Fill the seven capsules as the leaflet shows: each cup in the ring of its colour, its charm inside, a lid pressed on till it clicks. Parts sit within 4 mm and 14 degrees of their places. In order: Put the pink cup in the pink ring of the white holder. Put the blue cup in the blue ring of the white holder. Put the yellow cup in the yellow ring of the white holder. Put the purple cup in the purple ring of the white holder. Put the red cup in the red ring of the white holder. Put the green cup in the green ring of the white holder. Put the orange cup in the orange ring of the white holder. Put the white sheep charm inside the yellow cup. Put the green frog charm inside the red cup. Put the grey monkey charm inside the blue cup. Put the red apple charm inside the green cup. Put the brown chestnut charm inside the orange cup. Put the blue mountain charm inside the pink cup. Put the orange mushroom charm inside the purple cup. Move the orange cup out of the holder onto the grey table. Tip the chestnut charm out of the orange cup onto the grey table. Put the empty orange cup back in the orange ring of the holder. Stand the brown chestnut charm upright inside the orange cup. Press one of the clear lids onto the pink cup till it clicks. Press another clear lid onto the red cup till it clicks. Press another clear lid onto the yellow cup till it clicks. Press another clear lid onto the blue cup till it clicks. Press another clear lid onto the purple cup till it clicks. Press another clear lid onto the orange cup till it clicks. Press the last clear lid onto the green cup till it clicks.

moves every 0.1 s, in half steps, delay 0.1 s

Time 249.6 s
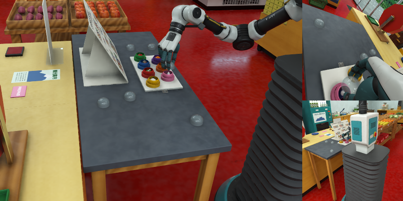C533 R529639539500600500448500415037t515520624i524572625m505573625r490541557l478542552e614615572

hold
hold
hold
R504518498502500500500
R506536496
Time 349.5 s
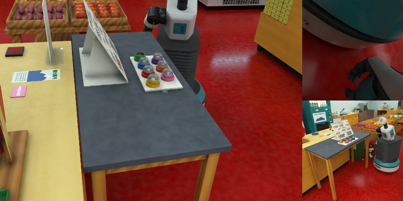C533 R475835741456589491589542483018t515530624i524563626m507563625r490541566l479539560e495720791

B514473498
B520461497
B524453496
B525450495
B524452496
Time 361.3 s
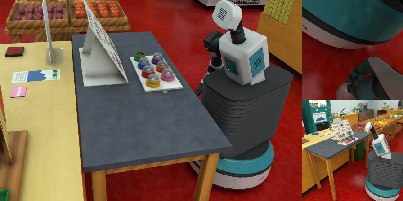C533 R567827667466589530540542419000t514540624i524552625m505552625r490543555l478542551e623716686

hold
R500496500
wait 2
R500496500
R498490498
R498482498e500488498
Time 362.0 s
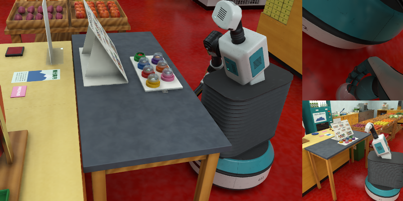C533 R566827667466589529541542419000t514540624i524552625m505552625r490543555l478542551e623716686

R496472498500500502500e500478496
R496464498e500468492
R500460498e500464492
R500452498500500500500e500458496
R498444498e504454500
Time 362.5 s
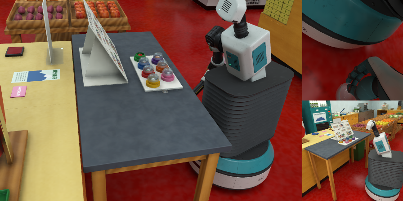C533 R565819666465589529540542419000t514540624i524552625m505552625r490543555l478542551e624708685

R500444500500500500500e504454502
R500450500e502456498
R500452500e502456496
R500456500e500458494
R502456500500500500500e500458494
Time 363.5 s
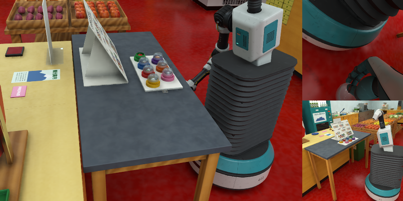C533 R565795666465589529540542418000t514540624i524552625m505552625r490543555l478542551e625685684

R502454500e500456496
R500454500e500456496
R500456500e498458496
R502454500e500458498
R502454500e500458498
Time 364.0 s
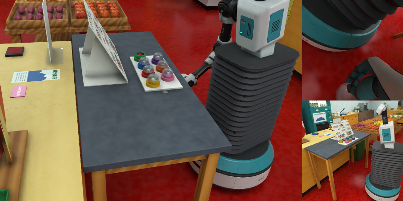C533 R565784666465589529540542418000t514540624i524552625m505552625r490543555l478542551e625674683

R502456500e500458496
R500454500e498458498
R500454500e498458498
R502454500e500458498
R502454500e500458498
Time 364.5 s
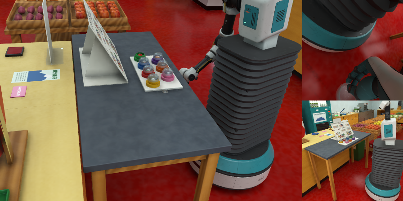C533 R565773666465589529540542418000t514540624i524552625m505552625r490543555l478542551e626663683

R502454500e500458498
R504456500e500458498
R504458500e498458496
R502454500502500498500e498456498
R500452500e498456498
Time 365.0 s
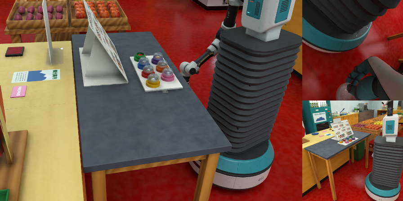C533 R566762666465589529540542419000t514540624i524552625m505552625r490543555l478542551e626652682

R502454500e500458498
R504456500e500456500
R504458500e500458498
R502460500e496458496
R502468500e490460492
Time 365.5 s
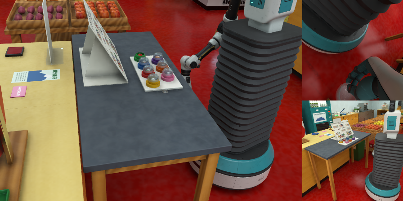C533 R566751667466589529540542419000t514540624i524552625m505552625r490543555l478542551e626642682

R500474500e492468492
R500484500e496482496
hold
R500496498
hold
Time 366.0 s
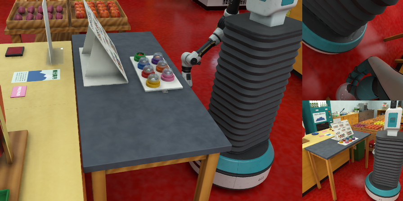C533 R567748667466589529540542419000t514540624i524552625m505552625r490543555l478542551e625637680

hold
R496492498
R484478490498502502500
R468462480494506504500
R454442465490510506500
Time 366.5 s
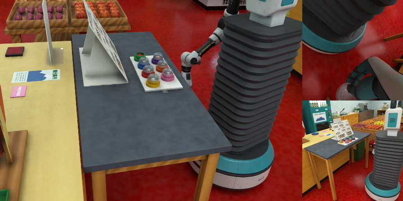C533 R565745666465589529539542418000t514540624i524552625m505552625r490543555l478542551e625637682

R449428455486512508500
R449418447484514508500
R457414443484514506500
R465408439482514504500
R473404440482514502500
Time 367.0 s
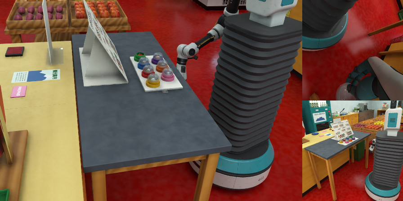C533 R553726653463590521527533409000t514540624i524552625m505552625r490543555l478542551e626635687

R481404440482514500500
R487404440482514500500
R493406442480514498500
R495400442480514498500
R497400446482514496500
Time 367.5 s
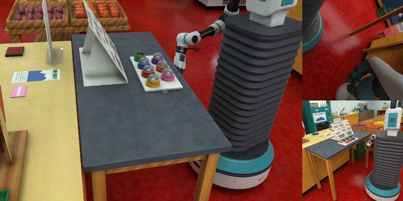C533 R549703638466593511516517403000t514540624i524552625m505552625r490543555l478542551e627634690

R499398448482516494500
R499400452482516494500
R497398454484516494500
R491396458484520494500
R485394462486522494500
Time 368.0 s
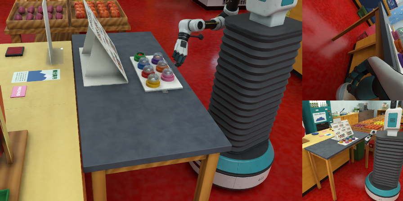C533 R548677626471596501502501400000t514540624i524552625m505552625r490543555l478542551e625633692

R472396470488526496500
R460396475488530496500
R446406483490534496500
R432416491492538496500m500493497
R424430501494540498500
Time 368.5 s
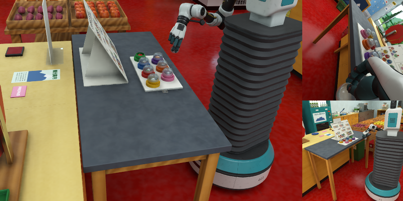C533 R539652620475597498476491403000t514540624i524552625m505552625r490543555l478542551e612633689

R420444509496540498500
R416456515498540498500
R416466519498540498500
R416474523498542498500
R418480527498540498500
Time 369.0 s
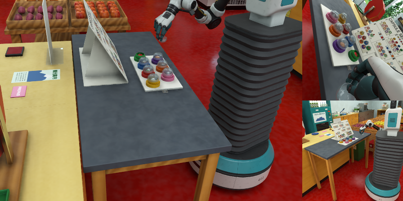C533 R518641623478597503443490418000t514540624i524552625m506552625r490543555l478542551e596631684

R420486531498540496500
R420494535498542496500
R423502539498542494500
R429508541500540494500
R433514543500540492500
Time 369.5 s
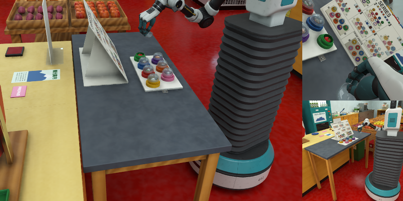C533 R497640632485599508418492444000t514540624i524552625m506552625r490543555l478542551e584627679

R441520541500538492500
R457526535500530492500
R474530526502520494500
R488534514502512498500
R498534504
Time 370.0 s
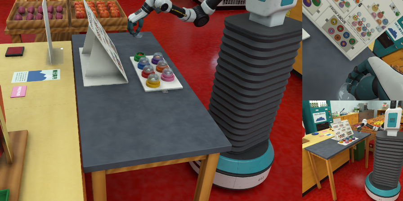C533 R485647642495599511405499467000t514540624i524552625m506552625r490543555l478542551e579626675

R504530498
R502520498
R502512500
R502506500
hold
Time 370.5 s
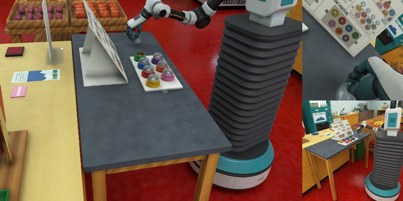C533 R485653642494599511405498469000t514540624i524552625m506552625r490543555l478542551e582627674

R502498498
hold
Rt501508497i499496499m500495497
Rt500503499i500499500m500498499
Rt500499500i500501500m500501500
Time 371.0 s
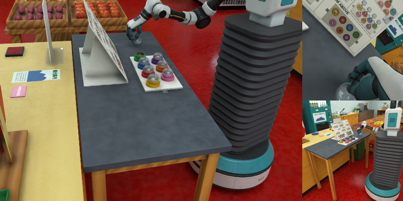C533 R485654642494599511405498468000t515540624i524552625m506552625r490543555l478542551e582627674

Rt500497500i500503500m500503500
Rt500495500i500505500m500505500
Rt500491500i500509500m500511500r500499504l500498503
Rt500494500m500508500l500499504
Rr500498507l501498505
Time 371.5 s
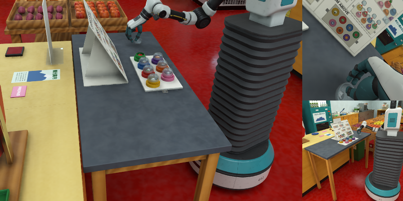C533 R485654642494599511405498468015t514531624i524561625m506562625r490542558l478541553e582627674

Rr500499503l501499502
Rr500500502l501498503
Rr500500502l501499503
hold
Rr500500502
Rr500500502l500500501
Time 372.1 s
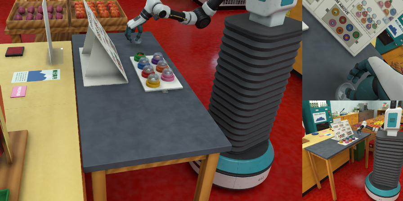C533 R485654642494599511405498468017t515531624i524562625m506563625r490541564l479539559e582627674

R504488500
R504472500
R510458502496500498500t500487500i500513500m500513500r500500501
R518450506488500494500t500478500i500523500m500523500
R524454510482498492500
R524464510484498492500
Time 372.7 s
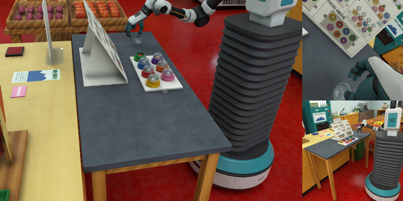C533 R487646642497600506405499468049t515516624i524579626m506579625r490541566l479539559e580624682

R518476506490500494500
hold
hold
R502496498
hold
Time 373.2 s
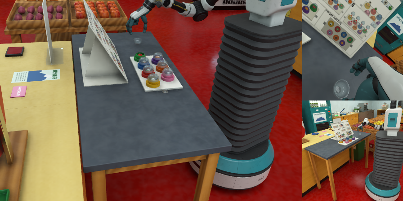C533 R490642643500600500405500468062t514509624i524585625m506586625r490541566l479539559e579621687

hold
Rt500497501i499503501m500495499
Rt500491501i496510501m499479490
Rt501485500i494516499m499465472
Rt501484499i494515498m500467458
Rt500488498i495510497m501481466
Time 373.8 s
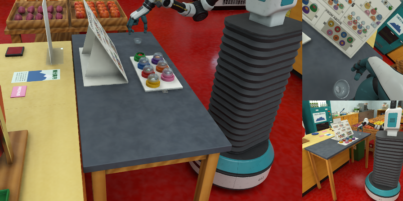C533 R490642643500600500405500468066t515496625i519599626m505555605r490541566l479539559e579621687

Rm501494479
hold
Rm500499495
hold
R502496498498500500500t500511501i500490502m500500499
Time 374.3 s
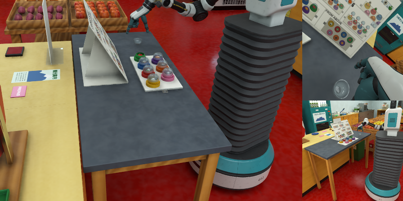C533 R490642643500600500405500468072t515488623i515606623m506543575r490541566l479539559e579621687

R502496500492500498500t500517501i500481502
R502496502482500494500t500515501i500483502
R502498504472500492500t500505500i500498500
R502498506466500490500t501513500i501488500m500500499r500500499
R502496506462500487500t500504500i500497500m501500500r500499500
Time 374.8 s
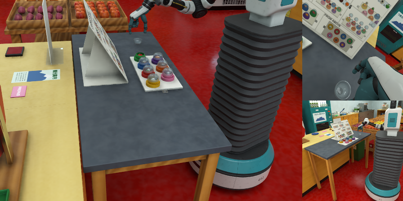C533 R490642643505599486405500468048t515504624i515590625m506544574r490541566l479539559e579614698

R502496506462500487500t501516499i501485499m500500499r500500499l500501499
R502498506462500487500t500498500i500503500m500500501r500500501l500500501
R502500506462500487500l500500501
R500500506462500487500i499507500
R500500506462500487500
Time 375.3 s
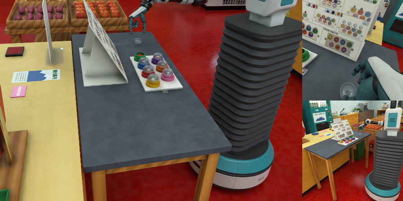C533 R490642644516588455405500468039t515510624i516584626m506544575r490540566l479539560e579603710

R502500504462500487500
R502500504462500487500
R502500504464500489500
R502498504466500490500
R502498502472500492500
